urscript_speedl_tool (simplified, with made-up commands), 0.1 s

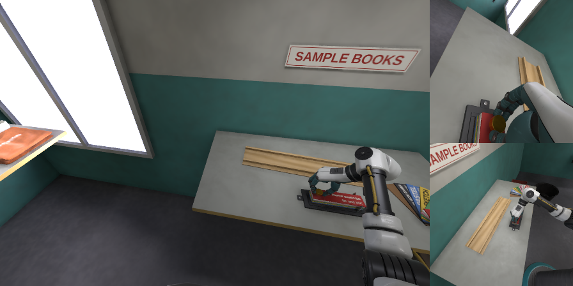R 419 594 402, 0 100 0, -83 0 55, 20, tips 15 27 124, 23 61 125, 6 62 125, -10 43 56, -22 42 51. Base. Camera 662, 0 64 77, 100 0 0

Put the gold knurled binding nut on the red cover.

speedl(in_tool([-0.009, -0.006, -0.006, 0.00, 0.02, 1.05]), a=5)
rq_move(242)
set_thumb([0.000, 0.000, 0.000])
set_index([0.000, 0.000, 0.000])
set_middle([0.000, 0.000, 0.000])
set_ring([0.000, 0.000, 0.000])
set_little([0.000, 0.000, 0.000])
set_base([0.000, 0.000, 0.00])
